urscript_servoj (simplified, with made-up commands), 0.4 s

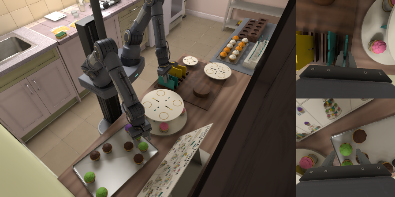R joints -6 45 -35 83 6 41 0, 560 -369 92, 16 -7 -99, -38 -92 0, 69. L joints -21 34 -5 121 -45 29 58, 408 111 93, 18 1 -98, 3 -100 0, 13. Torso joints 589. Base. Camera 920 -751 988, -42 53 -73, 81 58 -4
right: servoj([-0.0960, 0.7937, -0.6039, 1.4444, 0.1110, 0.7105, 0.0000])
right: rq_move(96)
left: servoj([-0.3741, 0.5879, -0.0804, 2.1101, -0.7825, 0.5052, 1.0096])
left: rq_move(225)
set_torso([0.589])
set_base([0.000, 0.000, 0.0000])

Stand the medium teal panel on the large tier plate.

right: servoj([-0.0960, 0.7943, -0.6041, 1.4435, 0.1108, 0.7116, 0.0003])
left: servoj([-0.3708, 0.5847, -0.0794, 2.1126, -0.7824, 0.4998, 1.0065])
left: rq_move(255)
set_base([0.000, 0.000, 0.0002])
